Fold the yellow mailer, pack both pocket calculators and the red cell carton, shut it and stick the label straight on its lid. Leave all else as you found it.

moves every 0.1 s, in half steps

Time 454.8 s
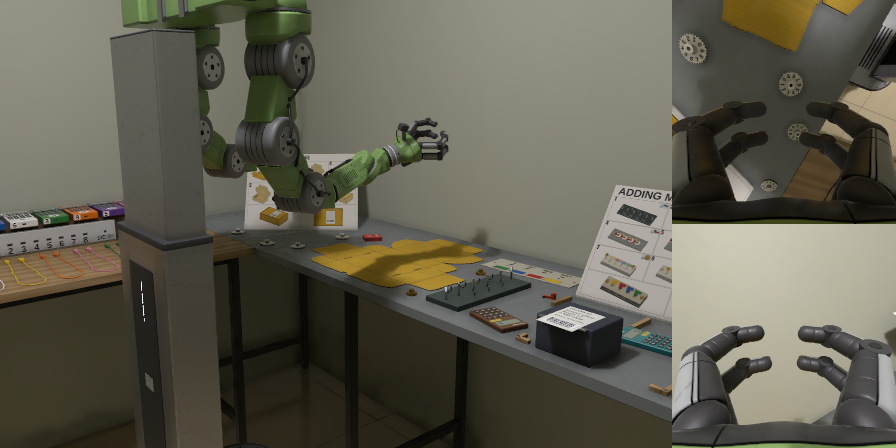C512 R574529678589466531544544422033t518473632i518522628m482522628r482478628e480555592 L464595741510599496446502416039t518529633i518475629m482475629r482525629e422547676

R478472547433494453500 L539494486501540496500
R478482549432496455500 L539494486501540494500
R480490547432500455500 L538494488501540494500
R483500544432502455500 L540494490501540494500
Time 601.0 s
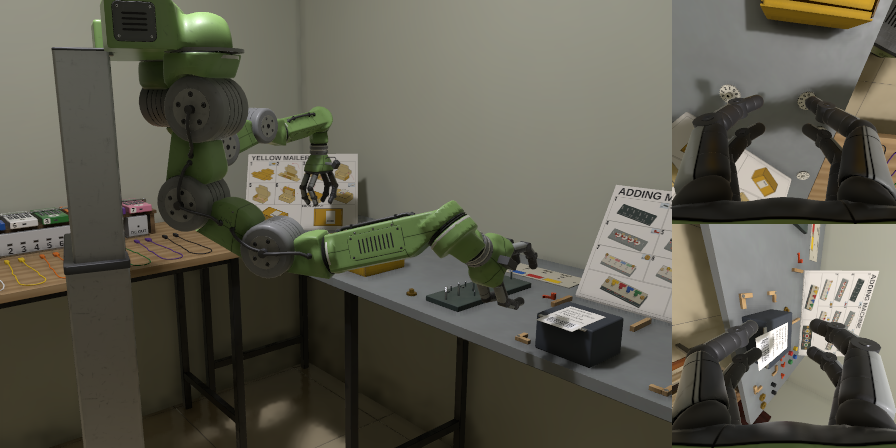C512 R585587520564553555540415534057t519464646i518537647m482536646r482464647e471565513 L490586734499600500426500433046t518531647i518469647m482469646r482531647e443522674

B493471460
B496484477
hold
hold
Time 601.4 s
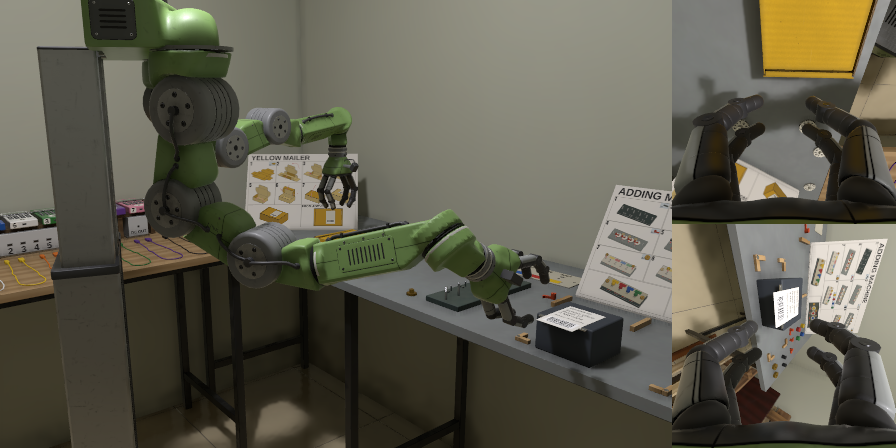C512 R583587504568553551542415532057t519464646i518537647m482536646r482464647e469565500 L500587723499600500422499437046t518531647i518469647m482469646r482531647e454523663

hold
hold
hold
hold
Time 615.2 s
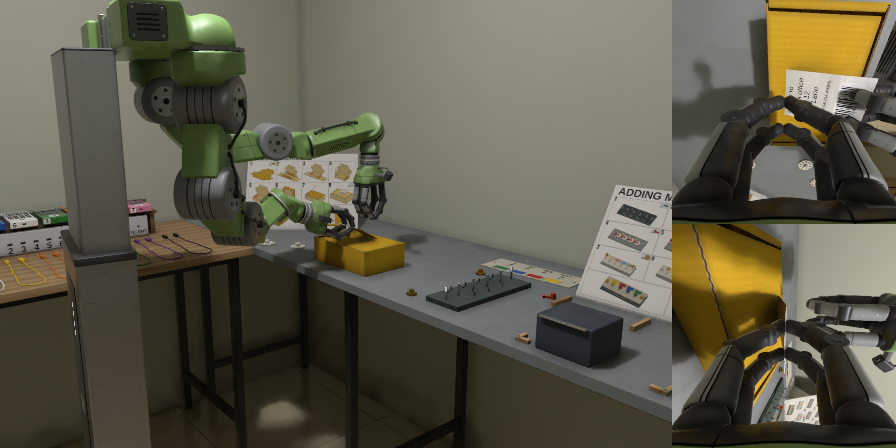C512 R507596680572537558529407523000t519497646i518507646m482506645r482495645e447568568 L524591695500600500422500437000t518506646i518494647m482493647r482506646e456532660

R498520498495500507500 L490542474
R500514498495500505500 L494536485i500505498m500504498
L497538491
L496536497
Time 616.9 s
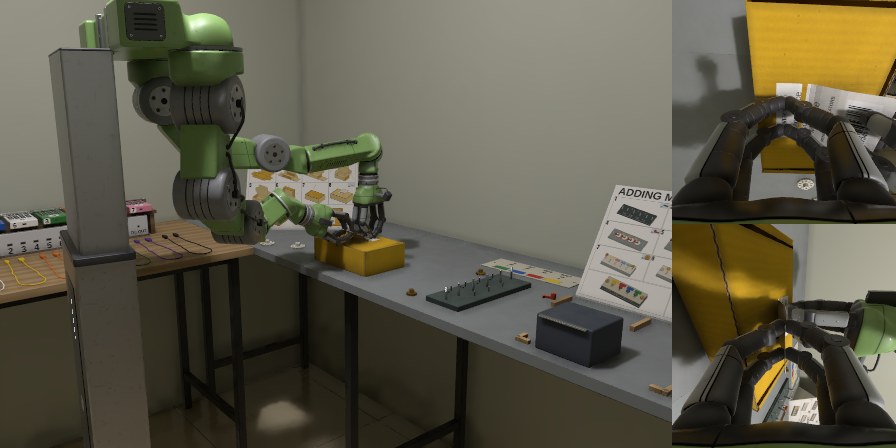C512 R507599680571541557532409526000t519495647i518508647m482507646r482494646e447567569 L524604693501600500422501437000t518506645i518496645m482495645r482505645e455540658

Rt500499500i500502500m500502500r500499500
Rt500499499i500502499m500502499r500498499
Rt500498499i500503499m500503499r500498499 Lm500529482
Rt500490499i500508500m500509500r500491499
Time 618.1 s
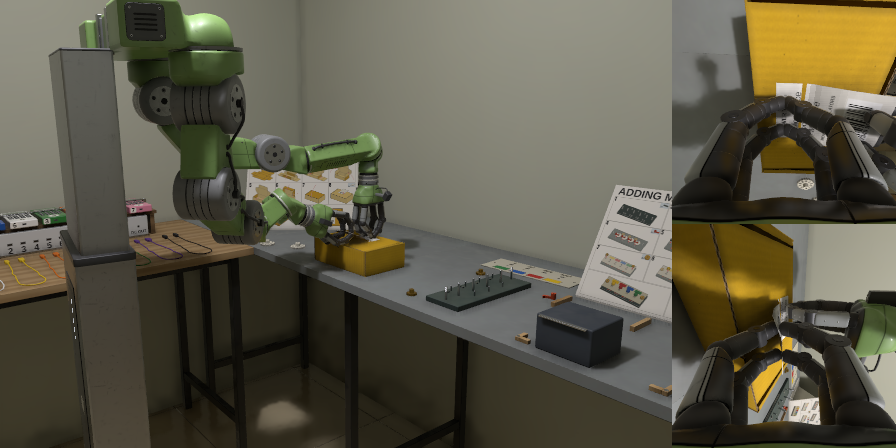C512 R507599680571541557532409525000t518489643i518502640m482503640r482490643e447567569 L524604693501600500422501437000t518505645i518496645m482495645r482505645e455540658

Rt500503499i500497499m500497499r500506497
Rt500495501i500506502m500506502r500496501
Rt500494501i500507502m500507502r500495501
Rt500494501i500507502m500507502r500495501
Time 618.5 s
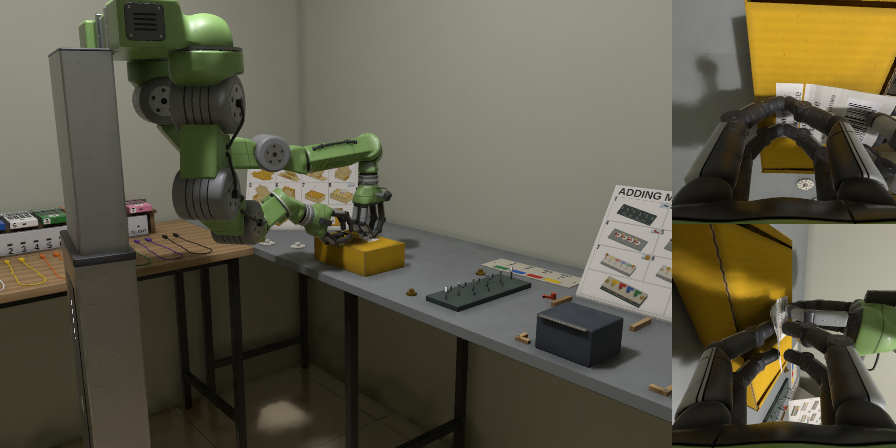C512 R507599680571541557532409525005t518485644i518506642m482507642r482487644e447567569 L524604693501600500422501437000t518505645i518496645m482495645r482505645e455540658

Rm500504501
Rt500499500
Rr500499500
hold
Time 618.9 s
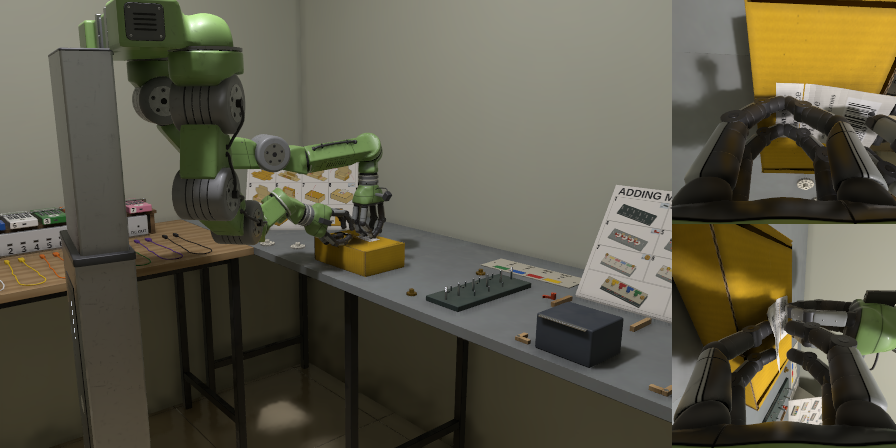C512 R506598680571541557532409525012t518482645i518509643m482510643r482484645e447567569 L524604693501600500422501437000t518505645i518496645m482495645r482505645e455540658

hold
hold
hold
R504502503t500501499
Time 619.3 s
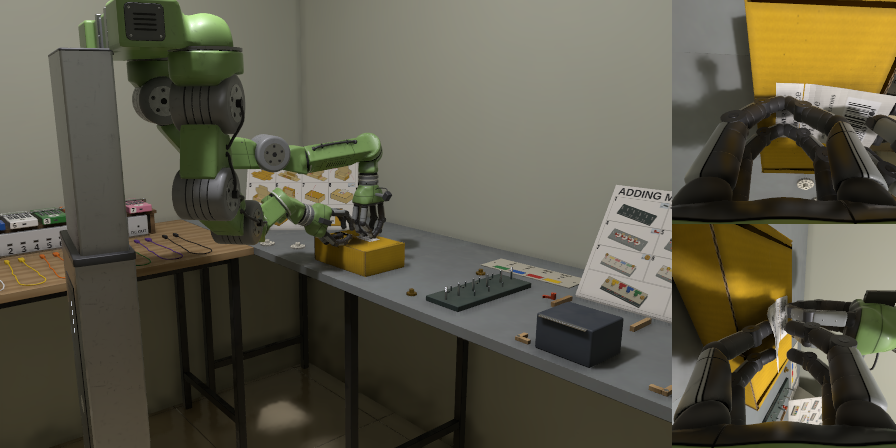C512 R506598680571541557532409525012t518482645i518509643m482510643r482483645e447567569 L524604693501600500422501437000t518505645i518496645m482495645r482505645e455540658

Rr500501499
R502502502
hold
hold
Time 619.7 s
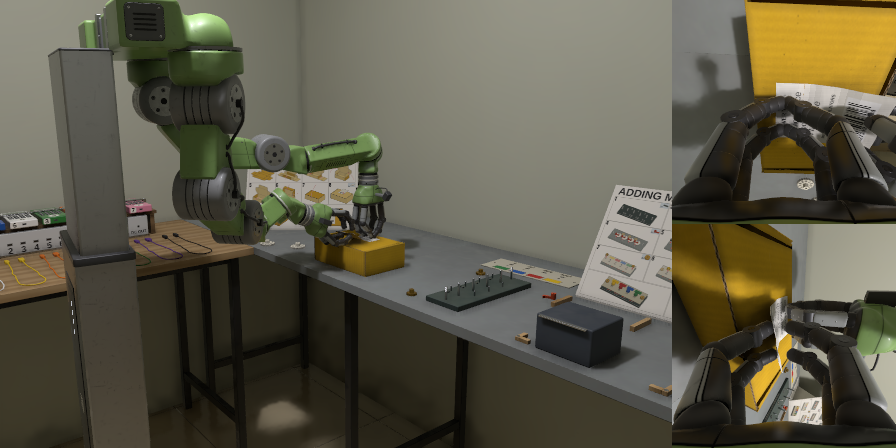C512 R507598680571541557532409525011t518483644i518509643m482510643r482484644e447567569 L524604693501600500422501437000t518505645i518496645m482495645r482505645e455540658

Rt500497501i500503501m500503501r500497501
hold
Rt500497501m500502500r500496500
Rt500498501i500501500
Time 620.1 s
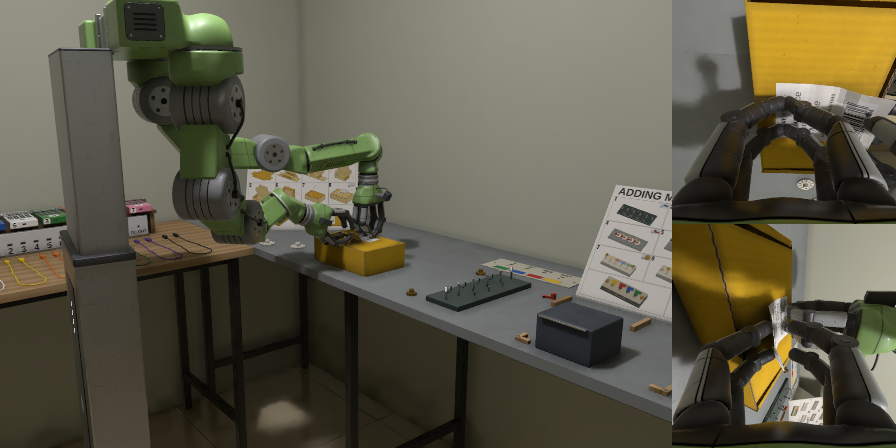C512 R507598680571541557532409525016t518480645i518512644m482513644r482482645e447567569 L524604693501600500422501437000t518505645i518496645m482495645r482505645e455540658

Rr500498500
Rt500498500
hold
hold
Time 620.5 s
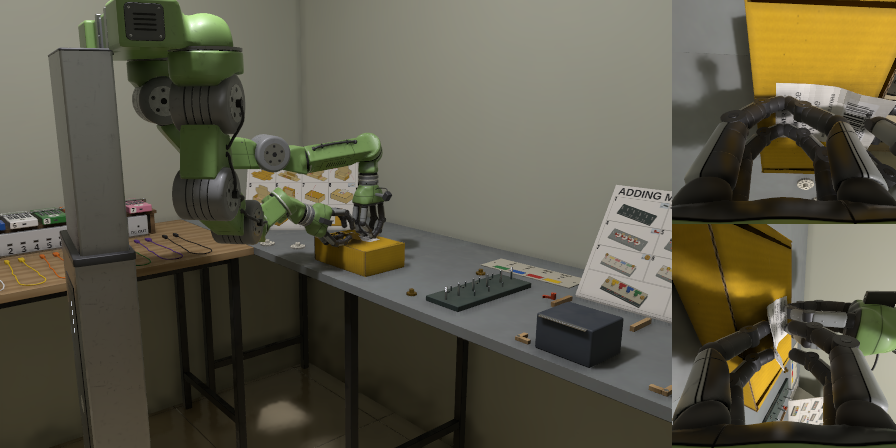C512 R507598680571541557532409525017t518479645i518512644m482513643r482482644e447567569 L524604693501600500422501437000t518505645i518496645m482495645r482505645e455540658

hold
R500502500
R496502497500500502500
R495500495r500498501
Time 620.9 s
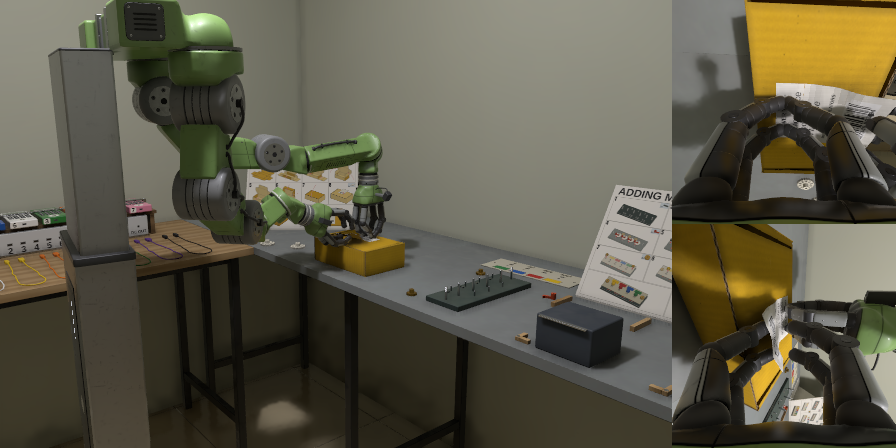C512 R506598680571541557532409526018t518478645i518512644m482513643r482482645e447567569 L524604693501600500422501437000t518505645i518496645m482495645r482505645e455540658

R493500495498500502500t500501500
R489498492
R485496490500500502500t500502499
R480494487t500503499r500499499
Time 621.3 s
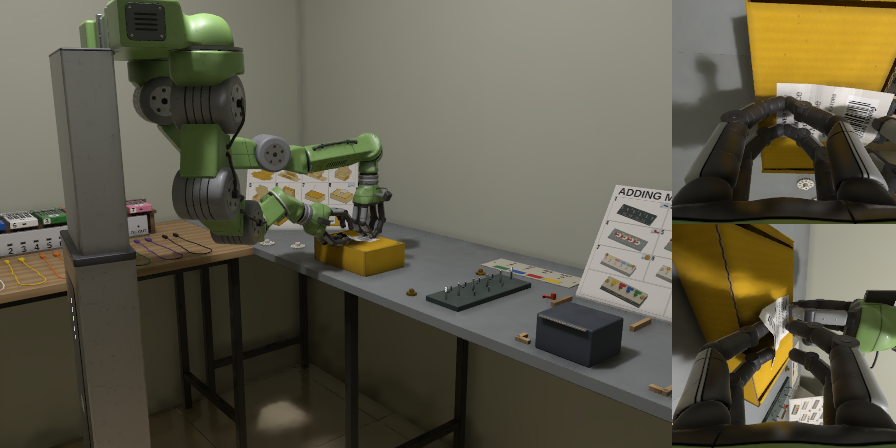C512 R506598679571542557533409526020t518477646i518512644m482513643r482480646e447567568 L524604693501600500422501437000t518505645i518496645m482495645r482505645e455540658

R477494482t500504498r500500498 L494526497
R477492480498500502500t500502500i500502501m500502501
R482492487497500504500t500500501i500508502m500507502r500499500
R489496492t500498501i500509502m500508502r500498501
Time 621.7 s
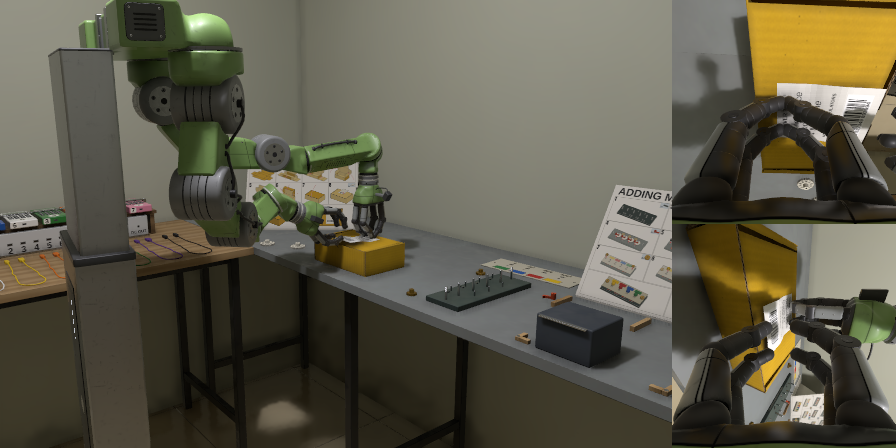C512 R501597675570544557534410527019t518480645i518514644m482515644r482480645e445567564 L524604693501600500422501437000t518505645i518495645m482495645r482504645e455540658

Rt500497501i500508502m500507502r500498502
Rr500498501
Ri500503501m500503501
R500500498
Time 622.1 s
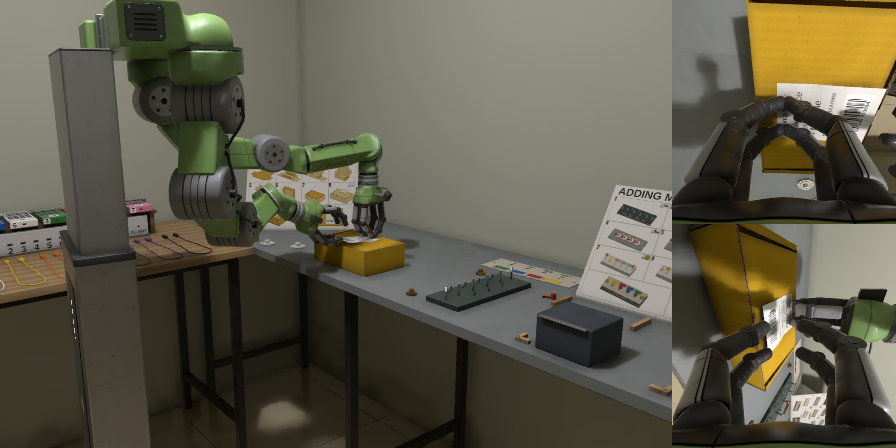C512 R500596675570544556534410527029t518477646i518522646m482522646r482477646e445567564 L524604693501600500422501437000t518505645i518495645m482495645r482505645e455540658

R488494484500500502500 L492524497
R477488466 L493522495
R476480449498500502500 L489520492
R480476438 L484516489
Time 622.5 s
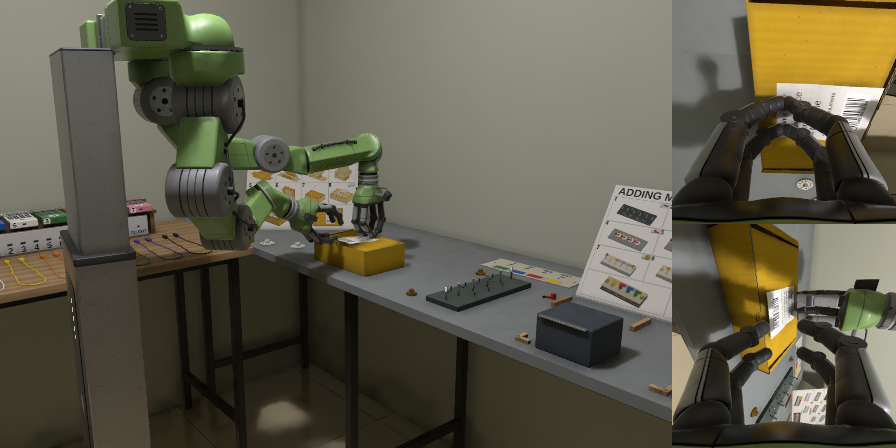C512 R496593666569546556536411528030t518477646i518523647m482523646r482477646e444567556 L523604693501600500422501437000t518504645i518495645m482495645r482504645e454540657

R489474427498500502500 L475516482
R498474423 L469514477
R508476426500502502500 L466514474
R514482437 L466514474
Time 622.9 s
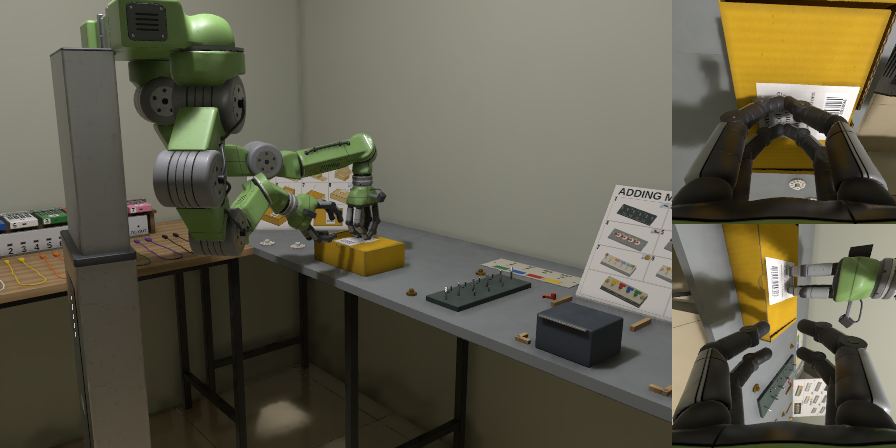C512 R497588651568547556537412529030t518477646i518523647m482523646r482477646e442566542 L518604689501600501423501437000t518504645i518495646m482495645r482505645e449544654

R512490463 L465514476
L463516476i500532480
R500500500 L462516474e469526481
L462516474e471526481
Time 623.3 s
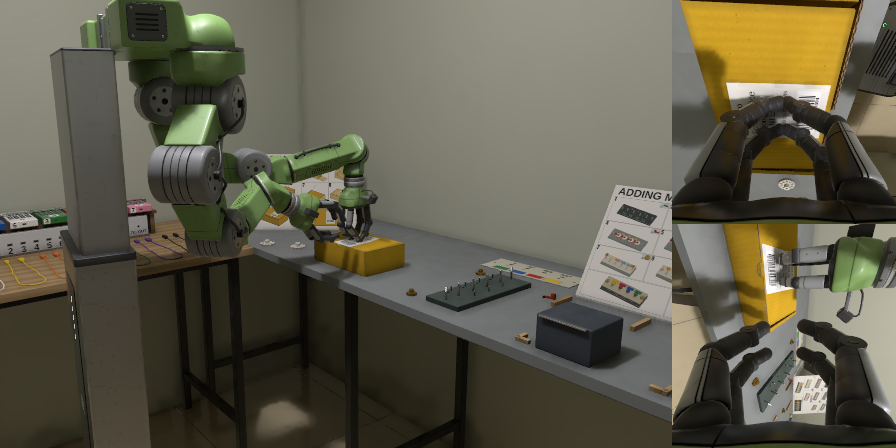C512 R498588648568547556537412529030t518477646i518523647m482523646r482477646e441566538 L513604684502600501423502437000t518504646i518494646m482495645r482504645e443548650

L465516476e476522484
L469516477
L477516482
L484514489
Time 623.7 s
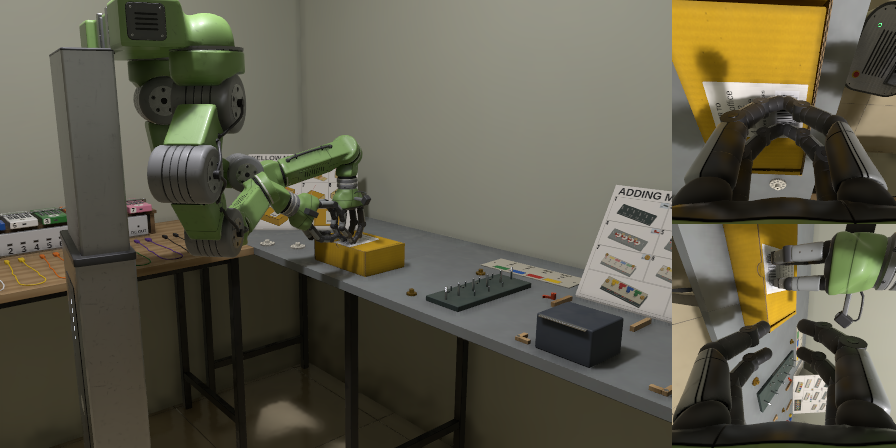C512 R498588648569547555537412529030t518477646i518523647m482523646r482477646e441565538 L508604680502600501423502437000t518504646i518494646m482495645r482504645e438551647

L489500494
L491486494
L496484497
hold
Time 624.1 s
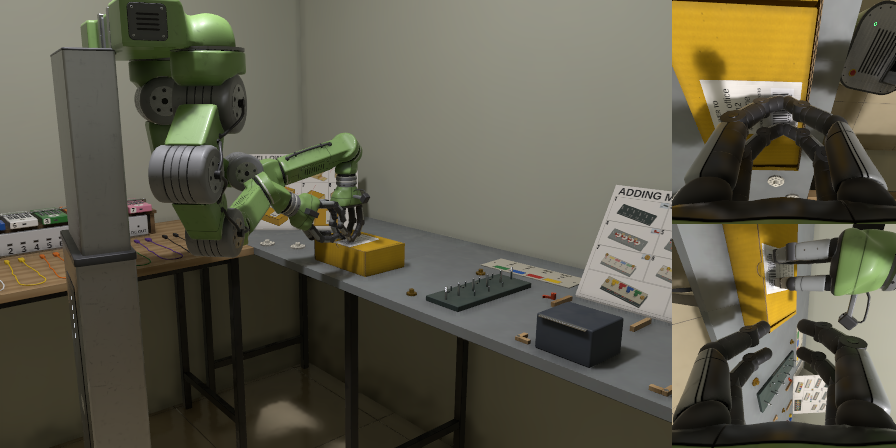C512 R498588648569547555537412529030t518477646i518523647m482523646r482477646e441565538 L507603680500600500422500437000t518504646i518495646m482495645r482504645e438550647

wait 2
L498498500
hold
R498498498 L498498500t500485492i500524487m500521488r500479488
R496498497 L498498500t500492496i500514493m500512494r500488494
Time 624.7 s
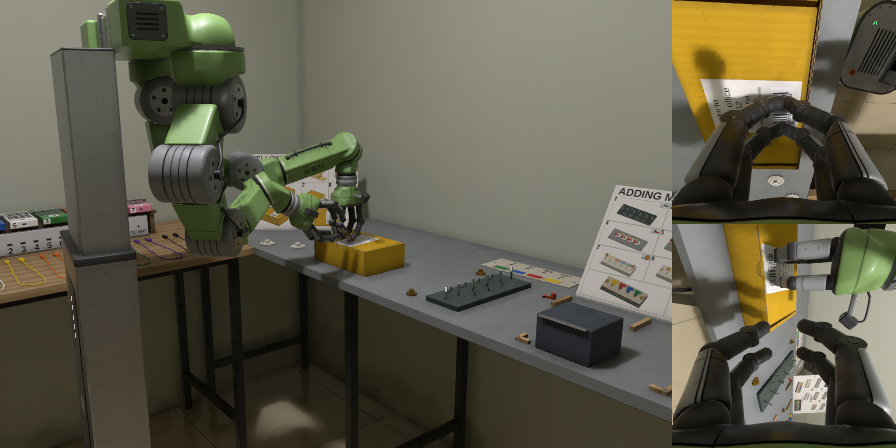C512 R498588648569547555537412529030t518477646i518523647m482523646r482477646e441565538 L507602680500600500422500437000t518504646i518494646m482495645r482505646e438550647

Lt500499499i500504498m500502499r500498499
R498500498 Lt500499499m500502499r500498499
Lm500502499r500498499
Lt500498498i500504498
Rt501493501i500506500m500507501r500494501 L497486506t500501499i500501499m500500499r500500499
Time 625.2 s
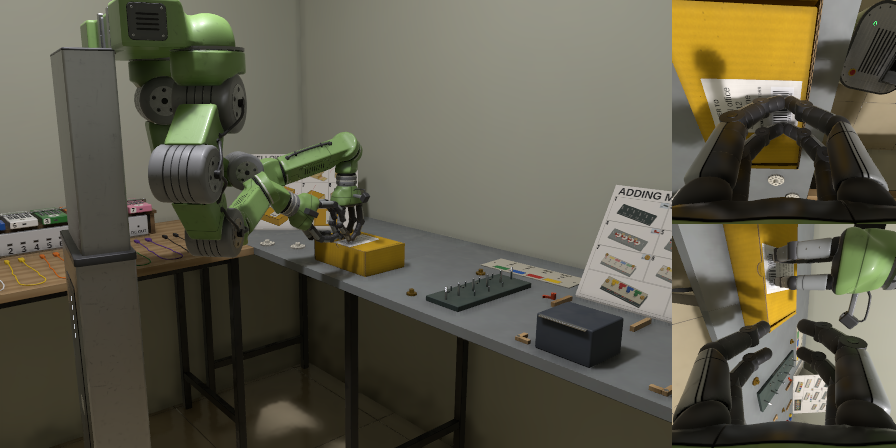C512 R498588648569547555537412529030t518477646i518523647m482523646r482477646e441565538 L507602680500600500422500437000t518507646i518494646m482493646r482506646e438550647

R498496498t501488501i500512500m500512501r500488501 L495466519t500513501i500487501m500487501r500513501
R498492498t500489500m500511500r500489500 L486452538t500525501i500473501m500474501r500526501
R498492500 L473448556t500527500i500471501m500472501r500528501
R498492500 L462452575t500517499m500482500
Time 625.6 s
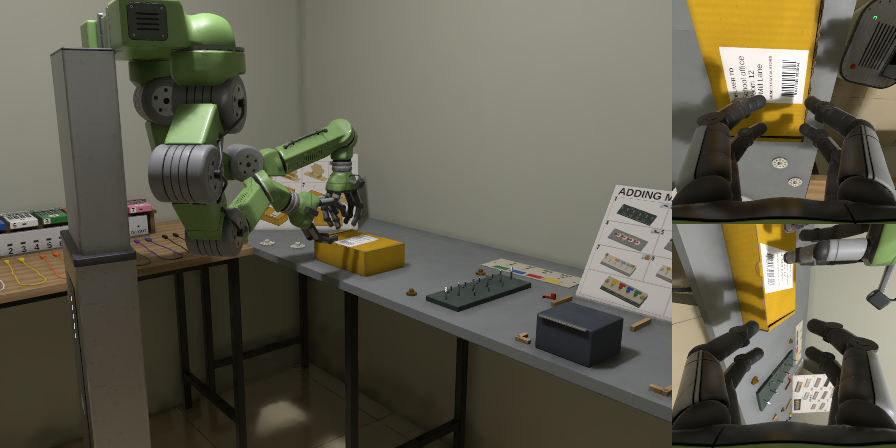C512 R498587648569547555537412529054t518465646i518534647m482534647r482466647e441565538 L503592690500600500422500437049t518533647i518469647m482468647r482531647e437545650

R498490500 L452456594
R498490500 L447462601t500501500i500497499r500503499
R498492500 L446466597e490482549
R498492498 L452472583i500501500e491486543
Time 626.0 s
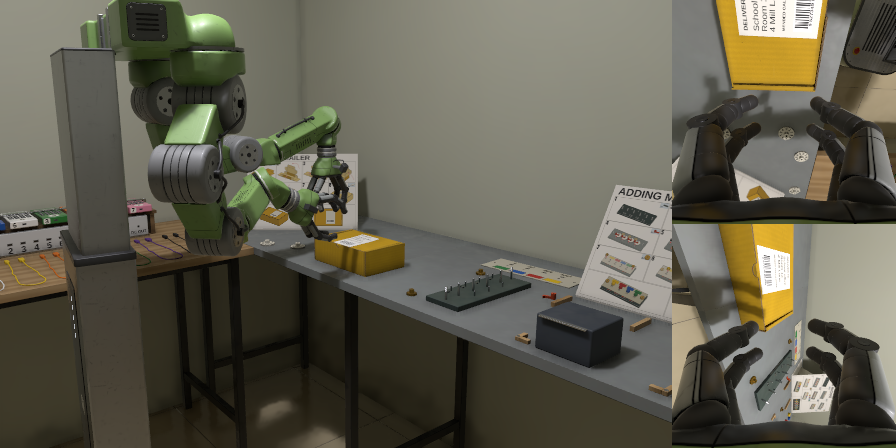C512 R498585648569547555537412529054t518465646i518535647m482535647r482465647e441565538 L491585711500600500422500437057t518536646i518463646m482464647r482536646e435540660

R498492498 L463476567t500499500m500501500r500499500e494486538
L475482543e496488526
L489492516i500501500e498496510
L498496502e500500502
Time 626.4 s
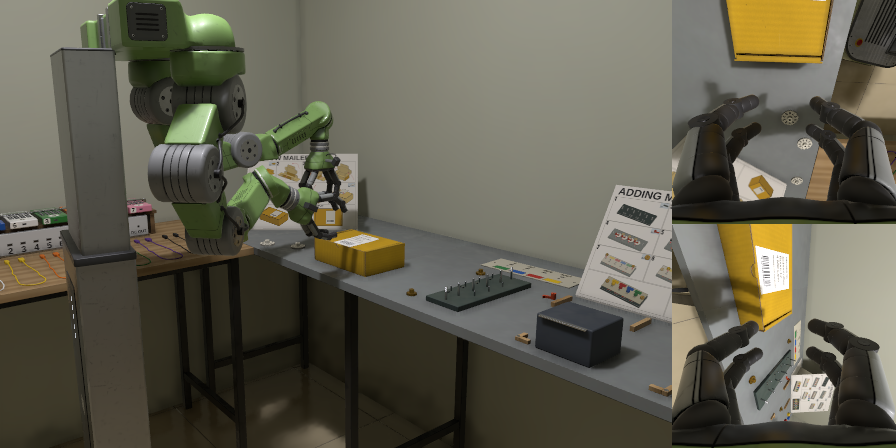C512 R498584648569547555537412529054t518465646i518535647m482535647r482465647e441565538 L487582719500600500422500437056t518536646i518464647m482464647r482535646e434538666

R501498496 Le500502500
hold
L508502487
L524508467500500502500
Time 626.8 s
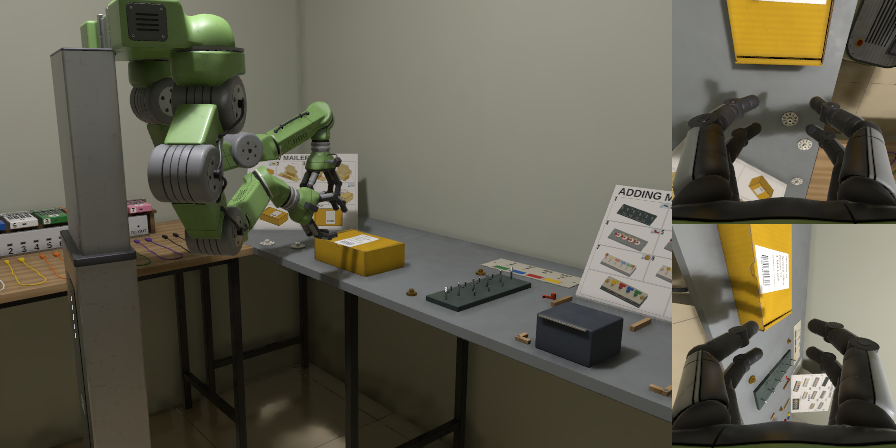C512 R498584648569547555537412529054t518465646i518535647m482535647r482465647e441565538 L488582717500600500422500437056t518536646i518464647m482464647r482535646e434538665

L543516446
L560522427497500504500
L568526416497500504500
Re500498500 L571528412497502504500e541508470
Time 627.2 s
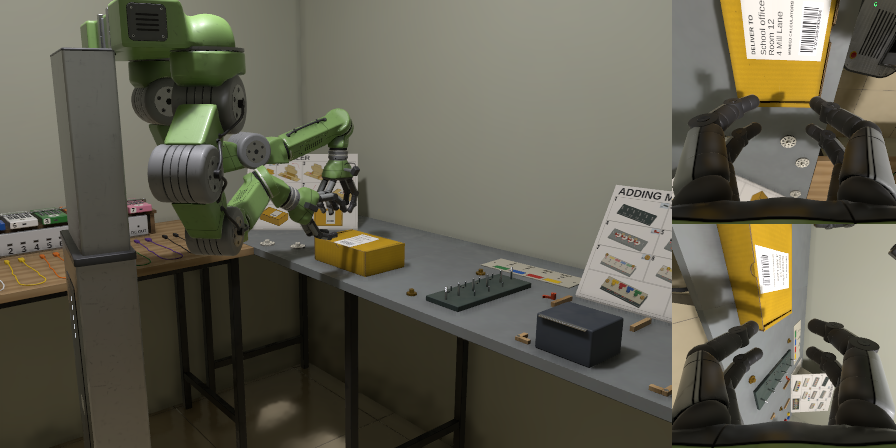C512 R498584648569547555537412529054t518465646i518535647m482535647r482465647e441565538 L502588702497600498422496437055t518536646i518464647m482464647r482535646e440538660

L564534417
L552542429498500500500
L540542444
L527534458
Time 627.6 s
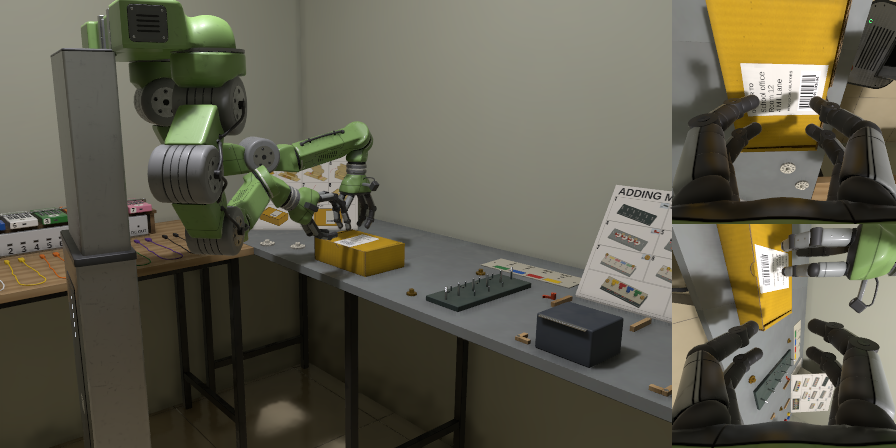C512 R498584648569547555537412529054t518465646i518535647m482535647r482465647e441564538 L513596688496600497422495437055t518536646i518465647m482464647r482535646e447541655

L514530474
L506532489
L498532498500500500500
L498528500
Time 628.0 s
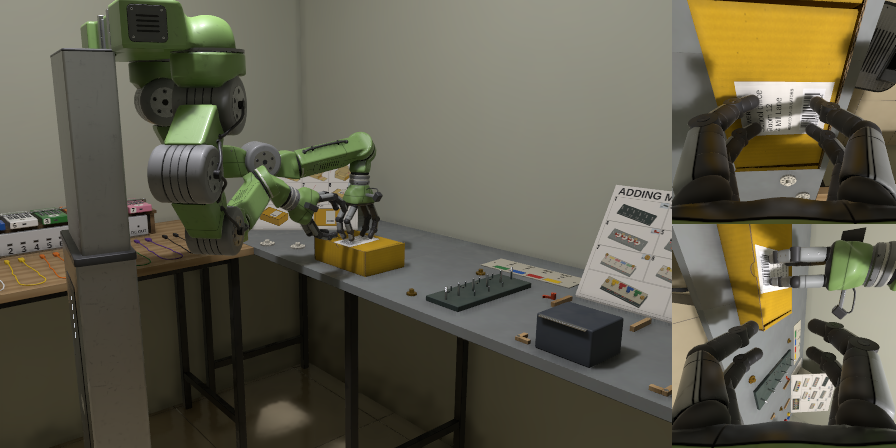C512 R498584648569547555537412529054t518465646i518535647m482535647r482465647e441564538 L515603686496600497422495437055t518536646i518465647m482464647r482535646e448544653

L500518500
L502518502
L505518505i500498501
L507516507i500496501m500496501
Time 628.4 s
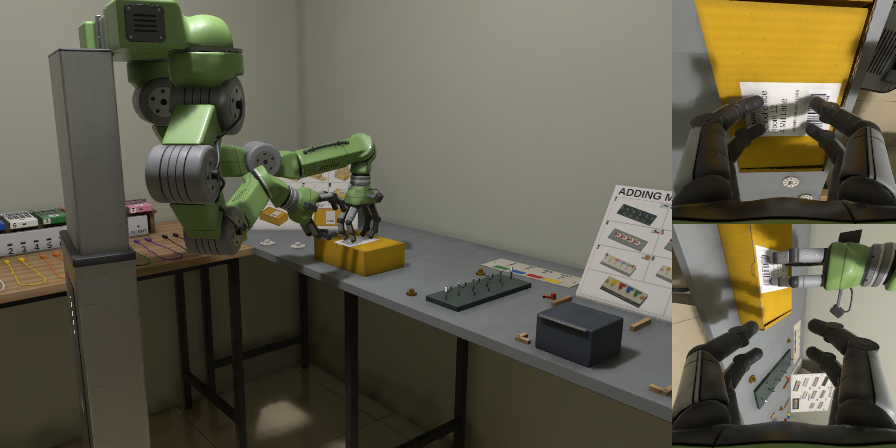C512 R497584647569547555537412529054t518465646i518535647m482535647r482465647e441564538 L516604687497600498422497437050t518536646i518470645m482470645r482535646e449544654

L507516505i500493502
L503516505i500491502m500491502
L502514502i500488503m500489503
Li500486503m500487503
